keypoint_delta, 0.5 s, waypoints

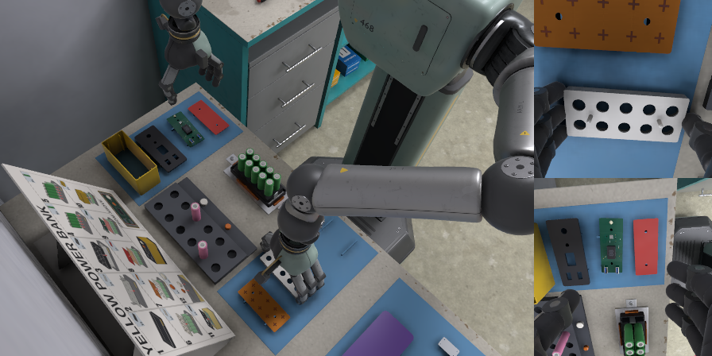R -115 810 718, 1 100 0, 72 0 69, 83, tips 0 -51 145, 23 49 147, 0 49 147, -23 49 147. L 99 952 360, 0 100 0, -66 0 75, 109, tips 0 66 144, 23 -61 146, 0 -61 146, -23 -61 146. Base. Camera 968, 5 85 52, 100 -6 0

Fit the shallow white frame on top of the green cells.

R501500500511500513485500487t500510500i500490500m500490500r500490500 L499484505510499488490500511t500491503i500504501m500504501r500504501 B500500500
